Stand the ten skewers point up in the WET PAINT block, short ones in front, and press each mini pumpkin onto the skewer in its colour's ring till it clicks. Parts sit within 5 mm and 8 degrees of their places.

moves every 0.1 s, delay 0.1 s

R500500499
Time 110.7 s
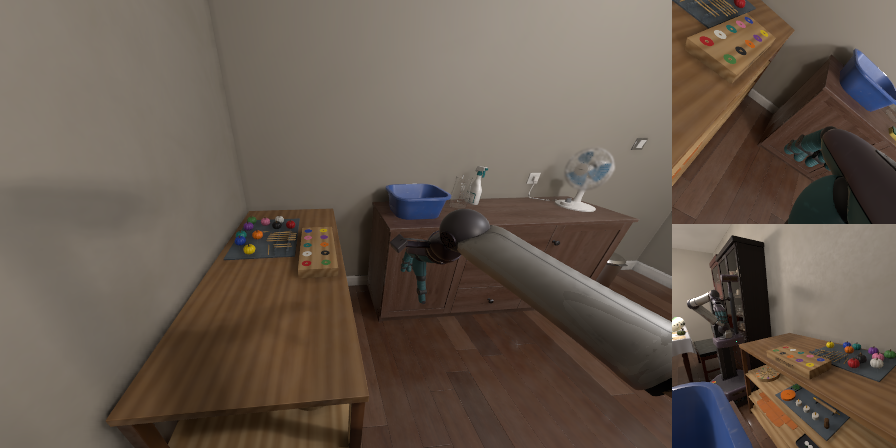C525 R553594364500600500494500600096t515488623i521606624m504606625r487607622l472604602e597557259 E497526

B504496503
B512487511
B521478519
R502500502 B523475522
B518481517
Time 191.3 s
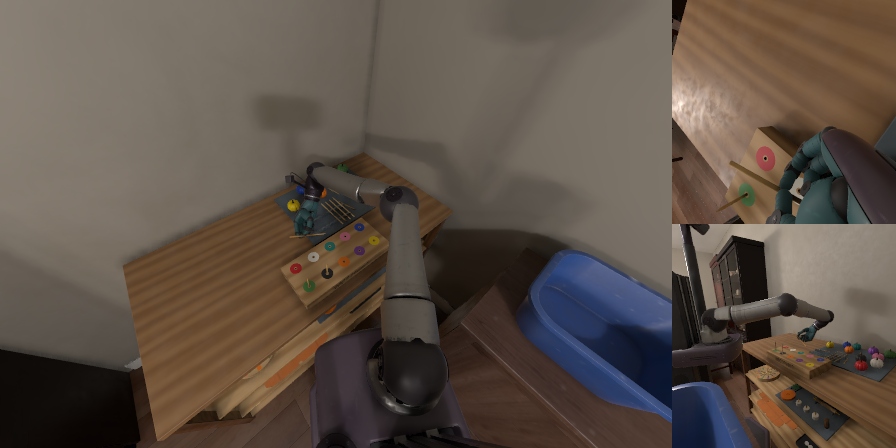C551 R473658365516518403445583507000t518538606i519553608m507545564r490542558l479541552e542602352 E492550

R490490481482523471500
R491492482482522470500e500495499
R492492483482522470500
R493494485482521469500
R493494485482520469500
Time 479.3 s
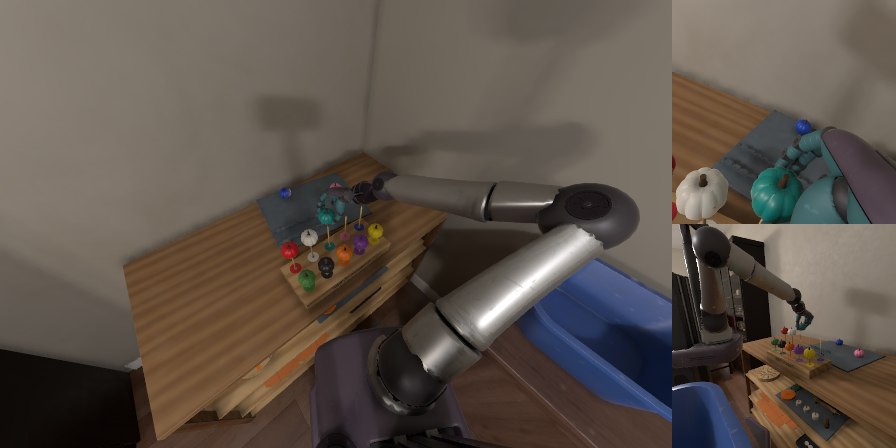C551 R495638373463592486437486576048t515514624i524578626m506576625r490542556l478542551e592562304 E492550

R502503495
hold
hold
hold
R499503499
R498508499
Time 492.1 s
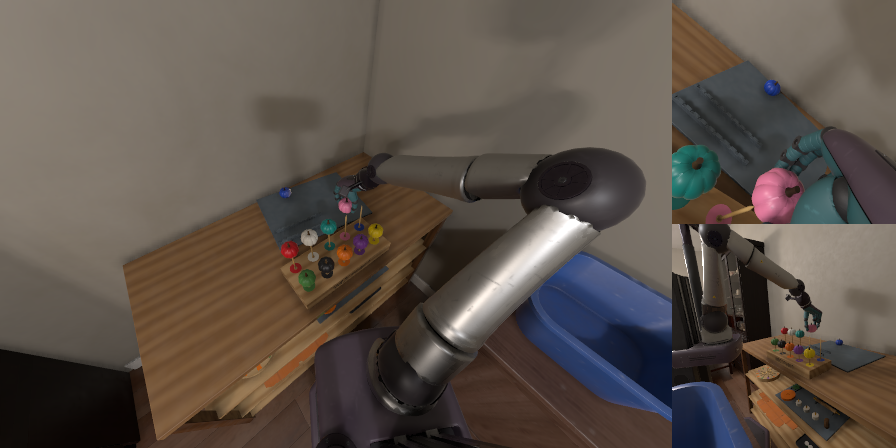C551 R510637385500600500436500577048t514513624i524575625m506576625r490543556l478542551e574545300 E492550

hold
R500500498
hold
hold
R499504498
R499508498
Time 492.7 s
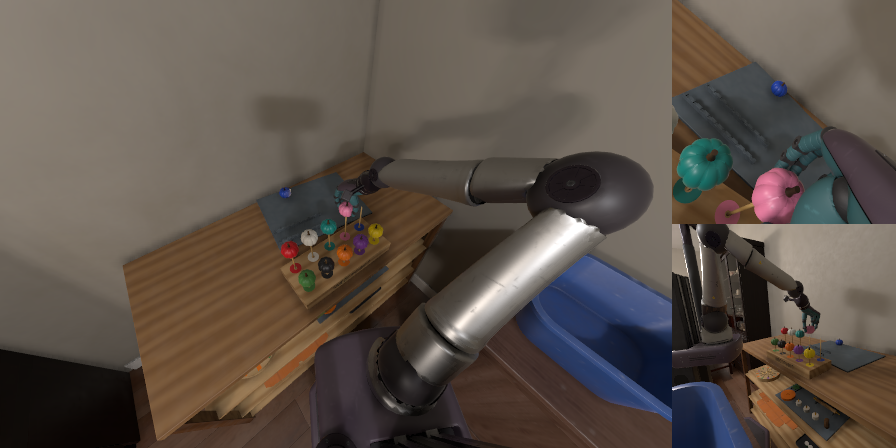C551 R510638384500600500435500576048t514513624i524575625m506576625r490543556l478542551e574546300 E492550

R499511498
R500512499
R500513499
R500514499
R500513499
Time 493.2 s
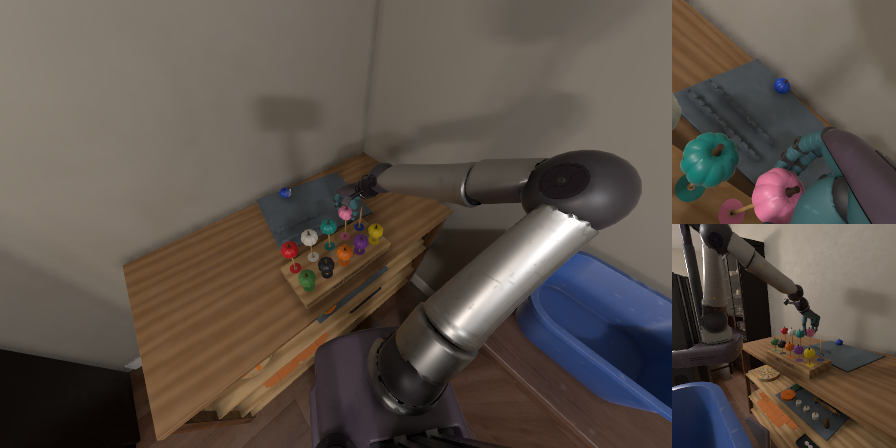C551 R510644383500600500435500576048t514513624i524575625m506576625r490543556l478542551e574547302 E492550

R500512499
R500511499
R500509499
R500506499
hold
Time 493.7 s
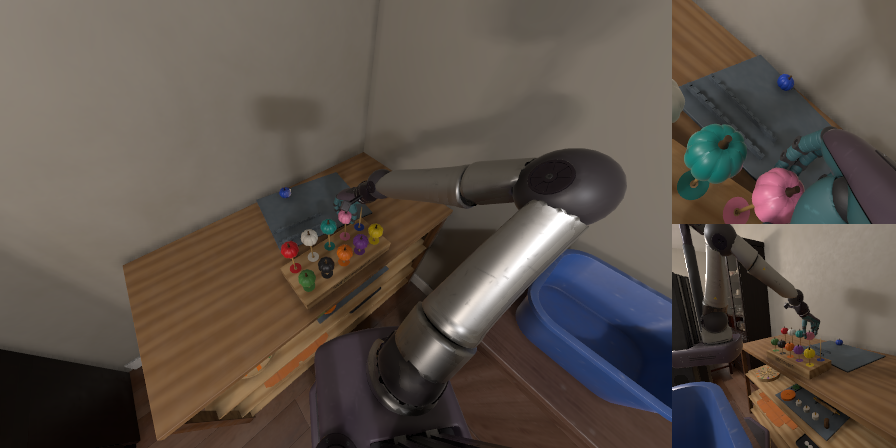C551 R510648383500600500435500576048t514513624i524575625m506576625r490543556l478542551e573547305 E492550

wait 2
Rt501510499i499496499m500496499
Rt501500500i500500501m500500501
Rt500498500i500502500m500502500
Rt500496500i500504500m500504500
Rt500490500i500513500m500512500r500499502l500499501
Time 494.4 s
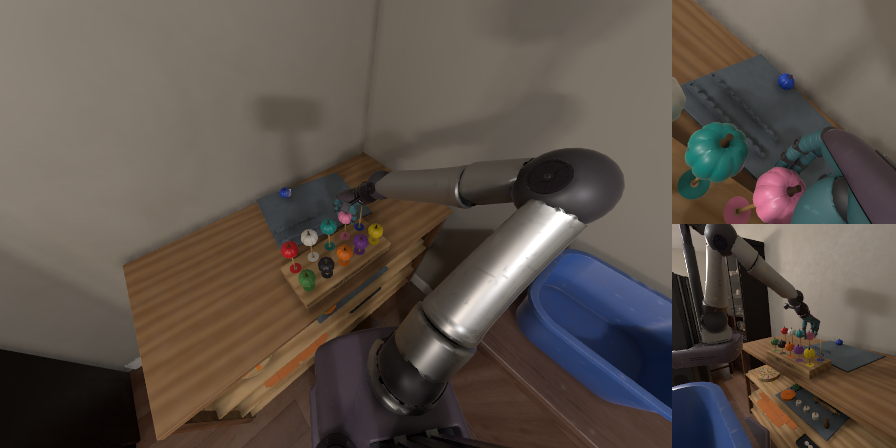C551 R510648383500600500435500576053t514510624i524577625m506578625r490543556l478542551e573548305 E492550

Rt500492500i500513500m500512500r500497503l501497503
Rr500498506l501498505
Rt501499500r500499504
Rm501501500l500500502
Rt500501500r500500502l500500503
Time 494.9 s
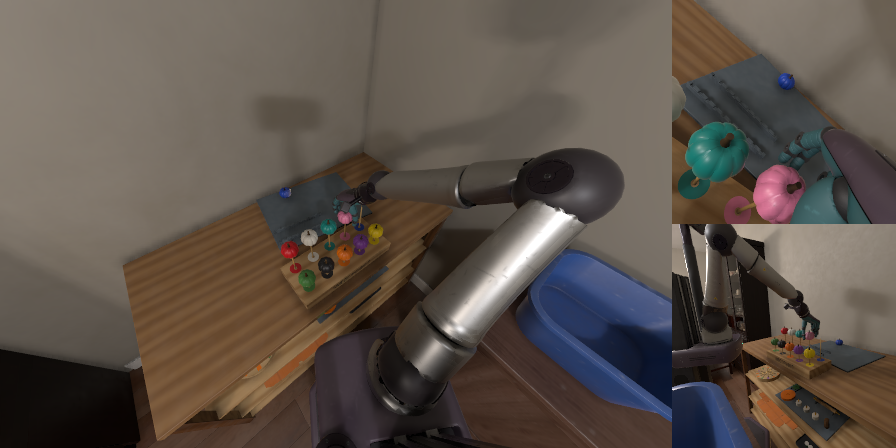C551 R510648383500600500435500576073t515503624i524590625m506590625r490541562l478539556e573548305 E492550

Rt500501500
Rr500500502l500500503
Rr500500502
Rr500500502
R500498499r500500502l501500501
R499488500
R496475503
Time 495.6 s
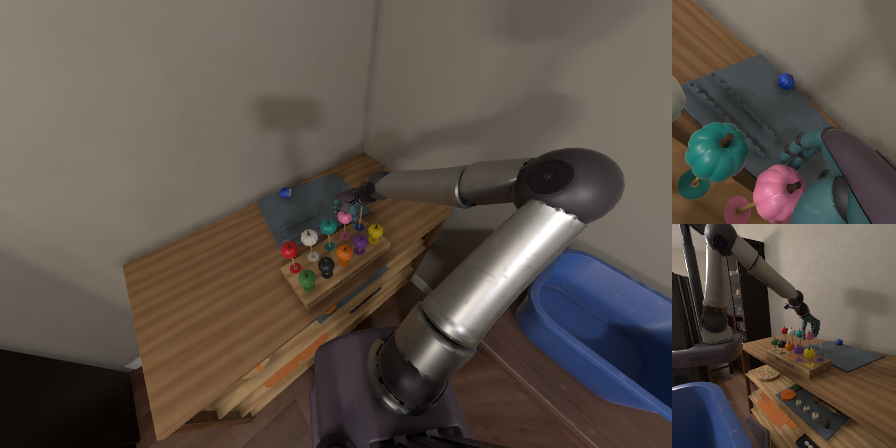C551 R510648383500600500435500576072t515503624i524590625m507590625r490540566l479539560e573547304 E492550

R488460509
R479452517501501500500
R467455528502502501500
R458465537502504501500
R452480543502505502500
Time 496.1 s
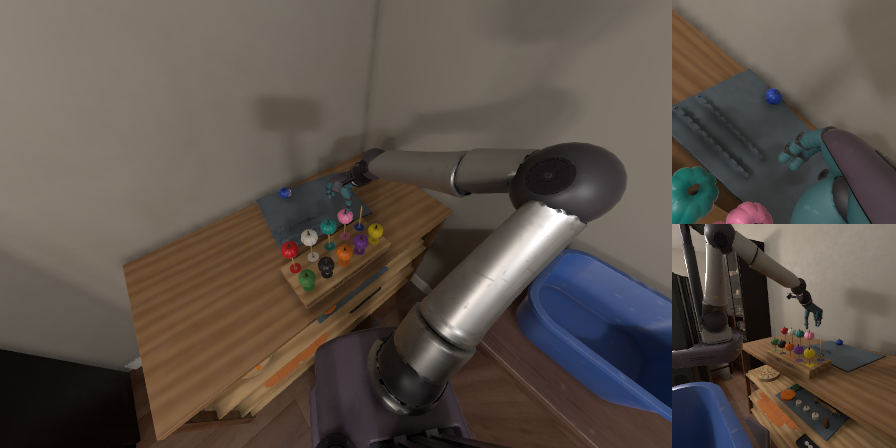C551 R501632391499600501437499577072t515503624i524590625m507590625r490540566l479539560e567545305 E492550

R448493547502505502500
R448506547503505502500e459517546
R448514547503505501500e457521546
R449522546504506501500e455525545
R450526545504506501500e452529543
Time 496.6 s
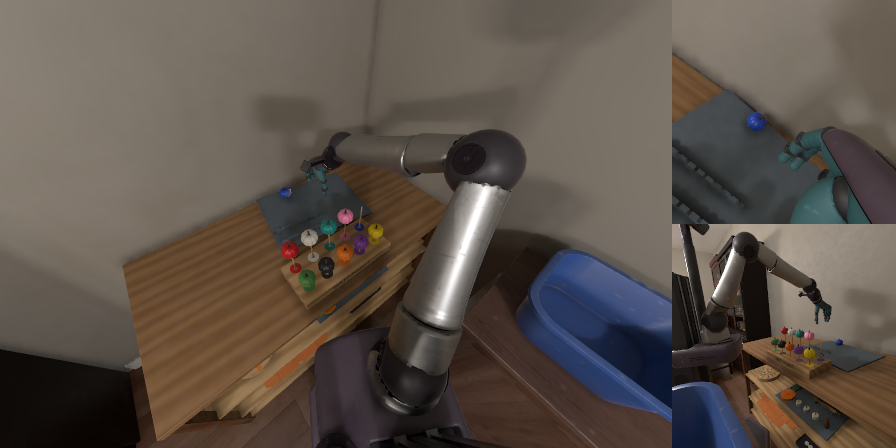C551 R480633410497600503442496582072t515503624i524590625m507590625r490540566l479539560e551551322 E492550

R451531544504505502500e451533541
R453533544503505502500e451537538
R454536543503505502500e450541536
R455538543503505501500e450546533
R456540542504505501500e450551531
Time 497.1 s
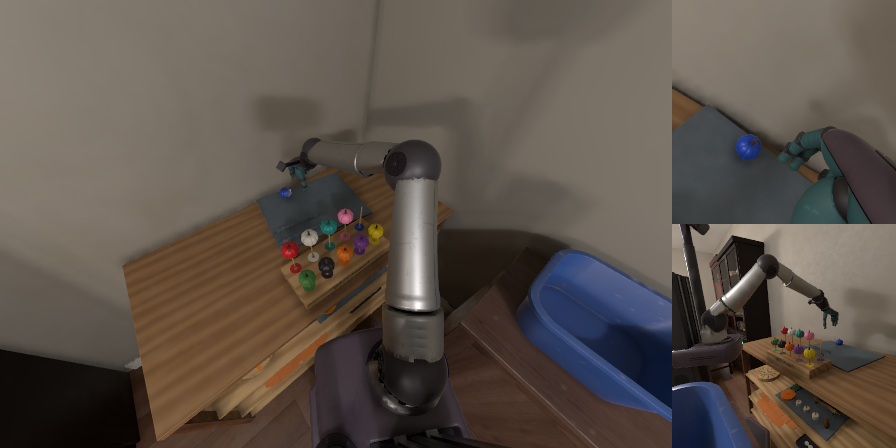C551 R461646428495600506448492585072t515503624i524590625m507590625r490540566l479539560e532566337 E492550

R457541542504506501500e451557526
R460542541504506502500
R463541539504506502500
R471537532503505502500
R479530524503504501500
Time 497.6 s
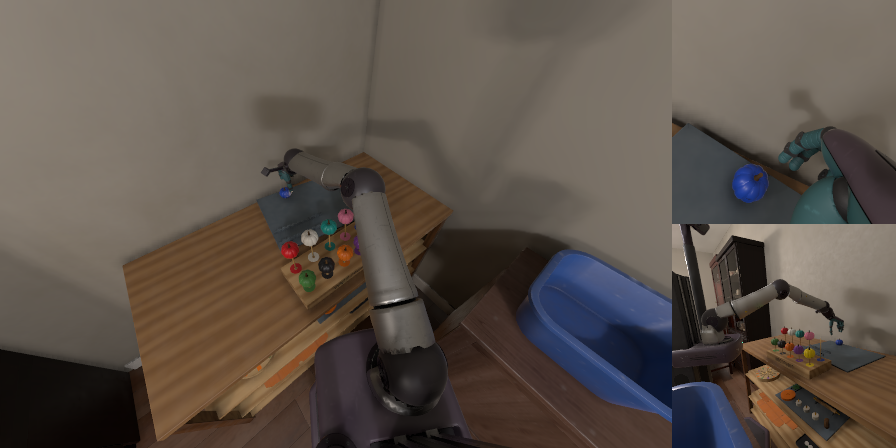C551 R445662444494599511455488588072t515503624i524590625m507590625r490540566l479539560e514590346 E492550

R490520514
R496510507
hold
hold
hold
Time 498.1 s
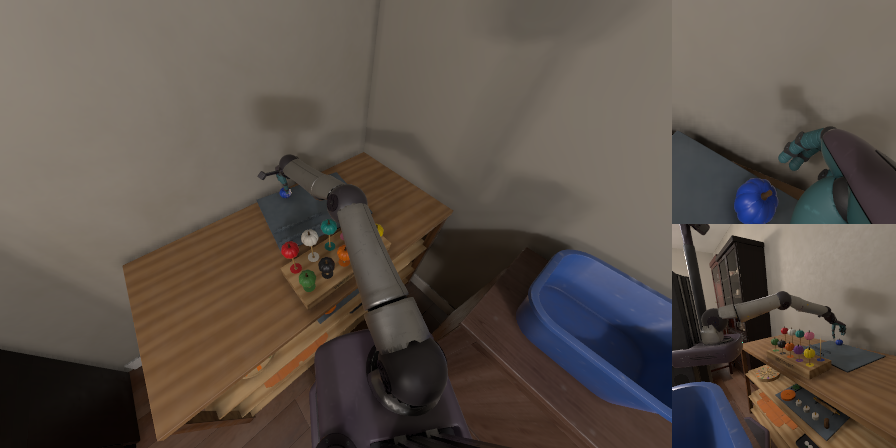C551 R442668448494599512457486589072t515503624i524590625m507590625r490540566l479539560e509598347 E492550

hold
R501509501
R501519502
R500529504
R499531505
R498529504
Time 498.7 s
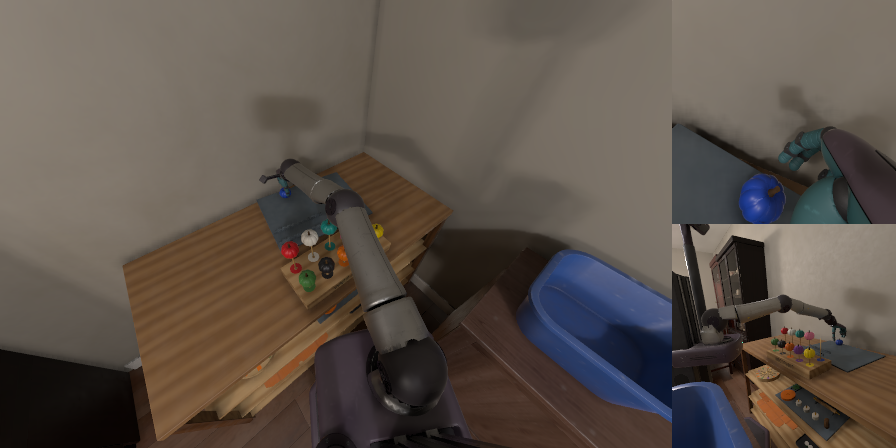C551 R441675449494599512457486589072t515503624i524590625m507590625r490540566l479539560e507605348 E492550

R498523503501500501500
R500514502
hold
R501502499
Rt500506500i500495500m500495500
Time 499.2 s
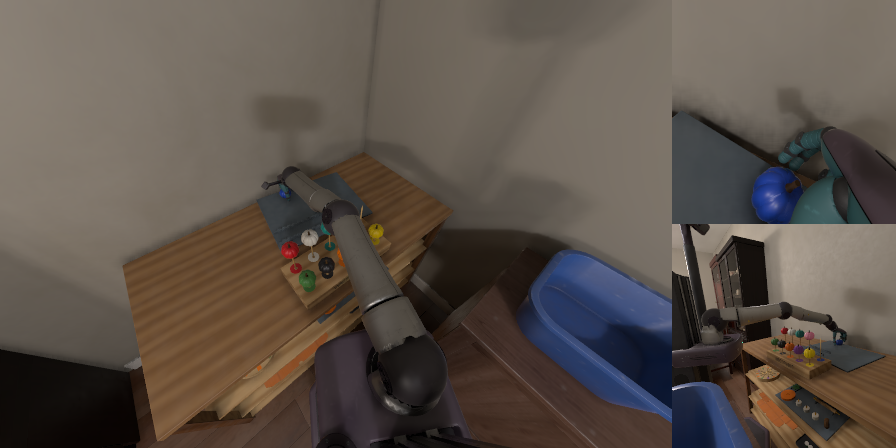C551 R441681450493599513457485589072t515503624i524590625m507590625r490540566l479539560e505612348 E492550

hold
R501499499i500495500m500495500
Rt500505500i500495500m500495500
Rt500505500i500495500m500495500
Rt500505500i500495500m500495500
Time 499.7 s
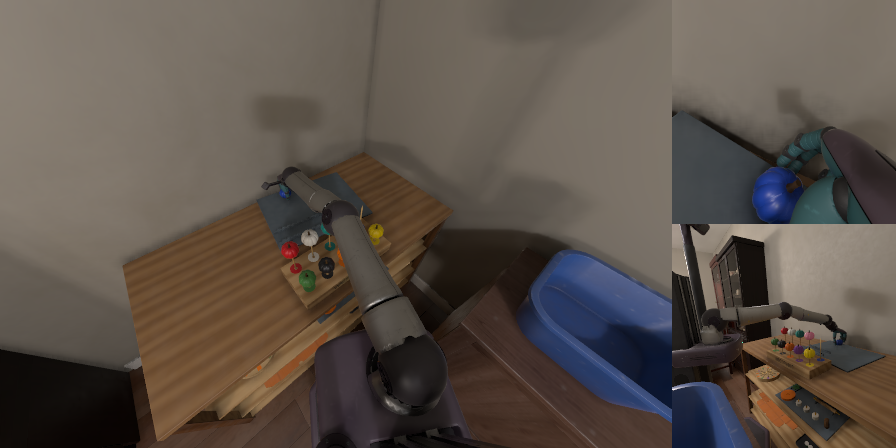C551 R441682450494599513457485589056t515511624i524582625m507582625r490540566l479539560e505612348 E492550

Rt500504500i500495500m500495500
Rt500504500i500495500m500495500
Rt500499500i500495500m500495500
Rt500503500i500499500m500499500
Rt501511499i500497499m500497499r500500498l500500498
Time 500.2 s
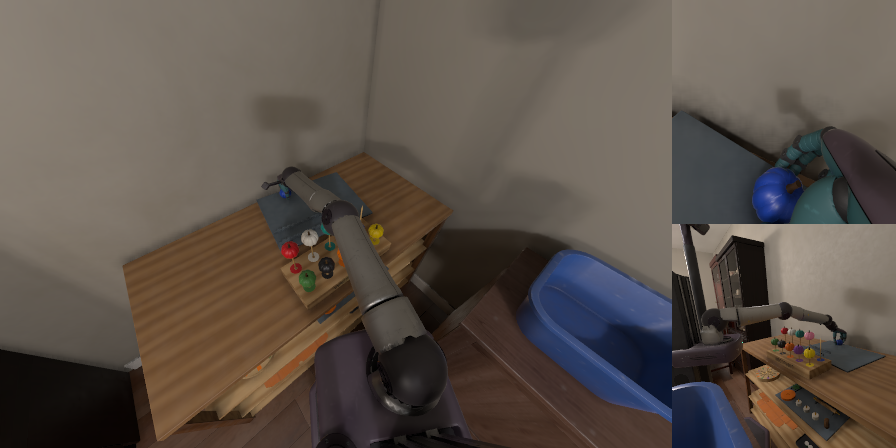C551 R441682450494599513457485589050t515512624i524577626m507577625r490540566l479539560e505612348 E492550

Rt501518498i499495499m500495499r500500497l500500497
R501498498t501518497i499493499m499493498
R501492498t501518497i499490499m499491498r500500497l501500497
R501486499m500490498r500500497
R502479499l501501498
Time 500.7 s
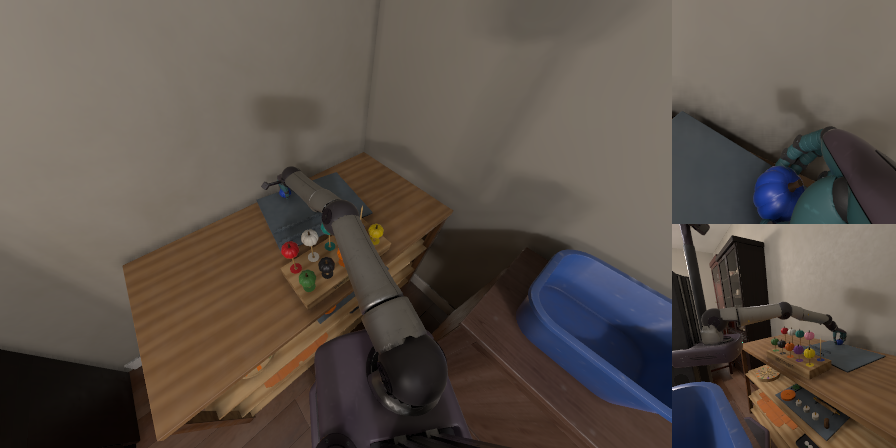C551 R441680450494599513457485589046t515516624i524577625m506577625r490540561l479539556e505611348 E492550

R502476499r500500497l500500498
R502481498
Rr500501497l500500498
hold
R501498499
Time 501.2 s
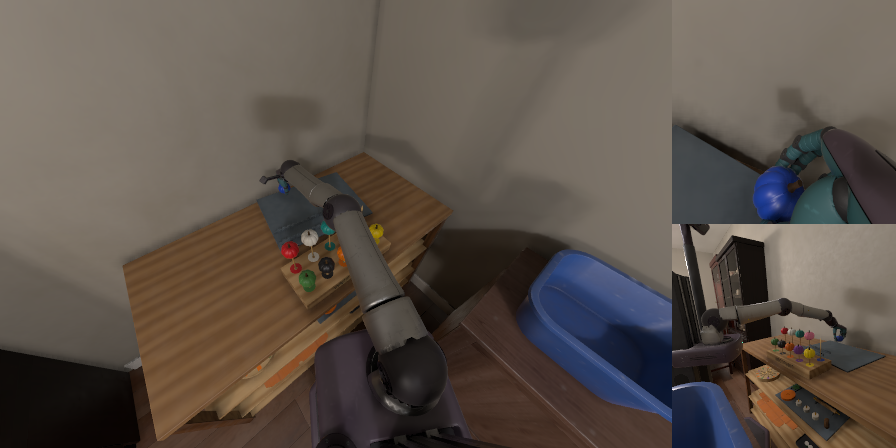C551 R441674450494599513457485589046t515515624i524577625m506577625r490541557l479540553e506606348 E492550

Rr499501499l500501499
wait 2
R508491494r500501499l500501499
R517482489
R532473480500499500500
R544469471500498500500
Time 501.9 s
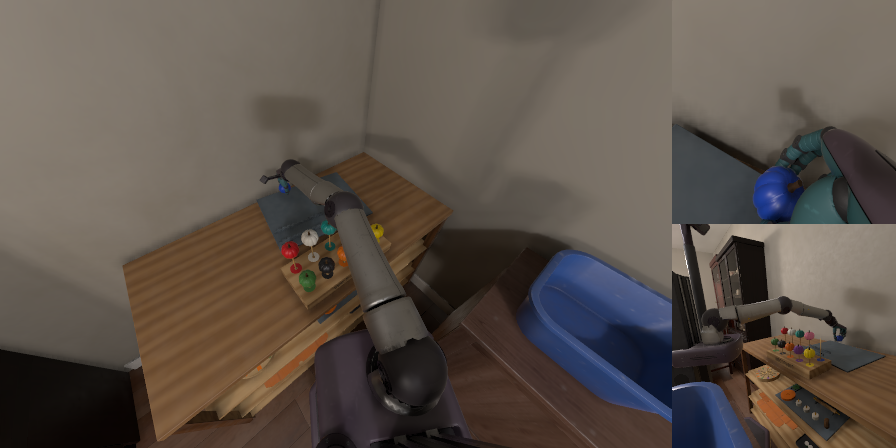C551 R441669447494599513457485589046t515515624i524577625m506577625r490542556l478541551e509595346 E492550

R553469465499496500500
R557470461499495500500
R558471460499495500500e558445480
R558471460499495500500
R558471460499495500500
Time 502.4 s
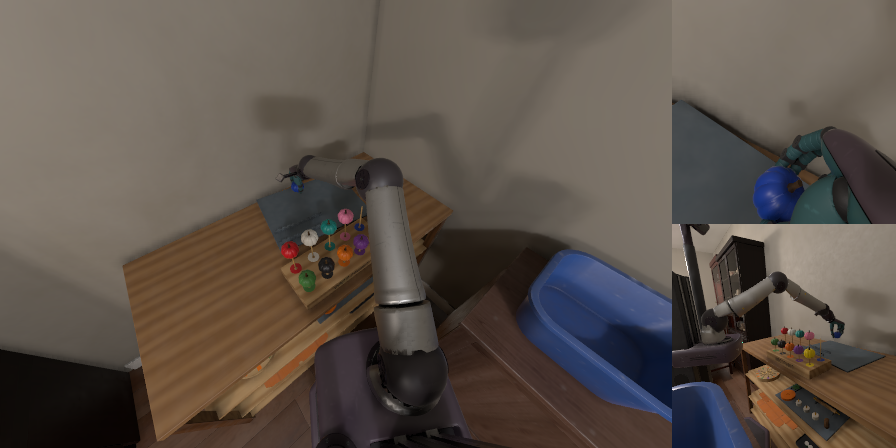C551 R464660436493599513453485587046t515515624i524577625m506577625r490542556l478542551e532571341 E492550

R558472461499495500500
R558473461500495500500
R559473460500495500500
R559473460500494500500
R559474460499494500500
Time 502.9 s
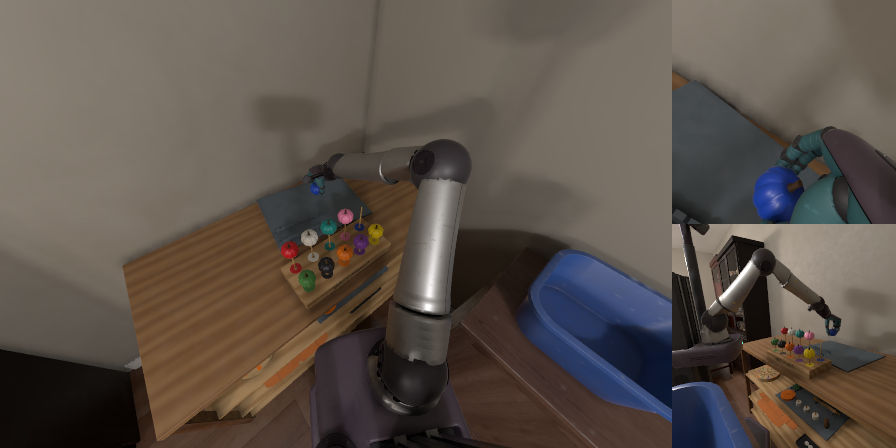C551 R487649421492599513447485584046t515515624i524577625m506577625r490542556l478542551e555557328 E492550

R558475461499494500500
R558475461499494500500
R558476460499494500500
R558478461500494500500e563508452
R552483465500494500500
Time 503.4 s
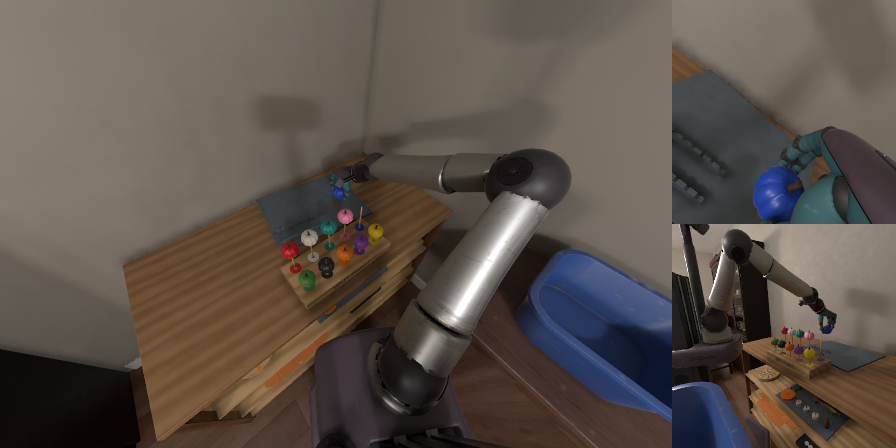C551 R510640405492599512441486579046t515515624i524577625m506577625r490542556l478542551e579555310 E492550

R543489471500494500500
R532498478
R522504485499497500500
R513506490499498500500
hold
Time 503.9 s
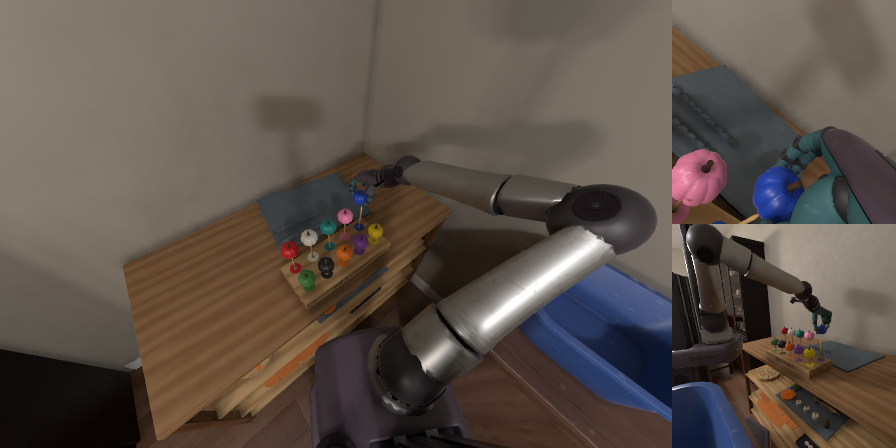C551 R524638395491599511436486576046t515515624i524577625m506577625r490542556l478542551e593560300 E492550

hold
hold
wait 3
R499499500
hold
hold
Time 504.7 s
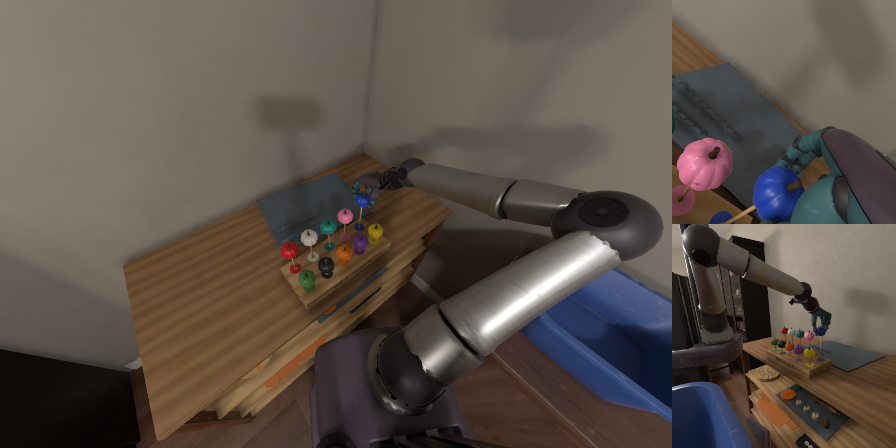C551 R525639395491599510436486575046t515515624i524577625m506577625r490542556l478542551e593560300 E492550

hold
hold
R499504497
R499508496
R499511496
R500512497
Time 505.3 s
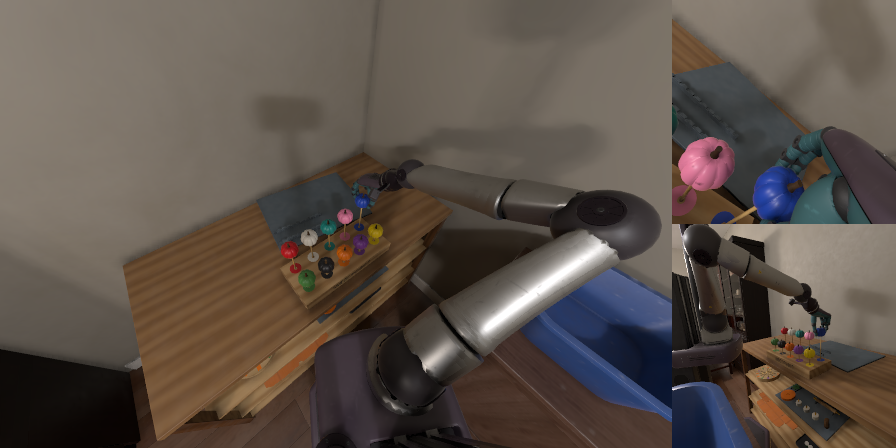C551 R525641394491599510436486575046t515515624i524577625m506577625r490542556l478542551e593560300 E492550

R500513499
R500514500
R500514501
R500513501
R500511500
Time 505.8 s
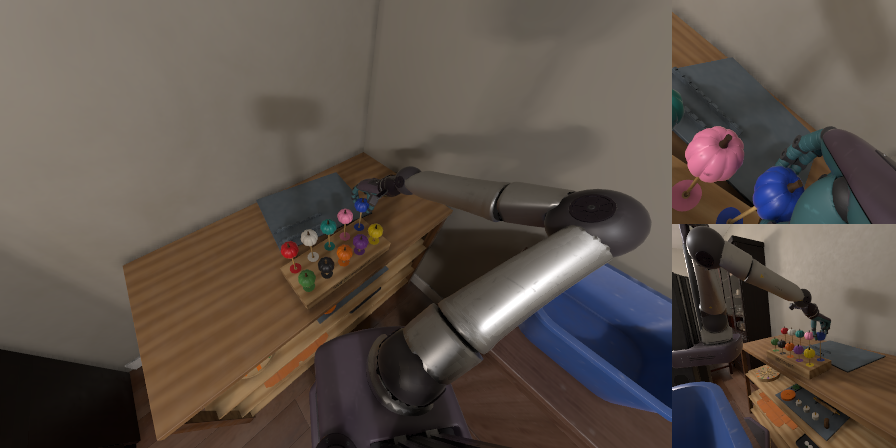C551 R525646394491599510436486575046t515515624i524577625m506577625r490542556l478542551e593562303 E492550

R500509499
R500506499
hold
hold
hold
